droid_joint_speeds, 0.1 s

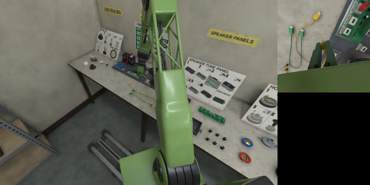R joints 9 43 110 24 27 78, 819 -71 93, 7 17 -98, 95 -32 1, 15. Torso joints 665. Base. Camera 16 171 785, 65 -20 -74, -29 -96 0

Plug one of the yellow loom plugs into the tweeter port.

[-0.07, -0.02, 0.01, -0.98, -0.01, 0.39, 1.00, 0.000, 0.000, 0.000, 0.00]
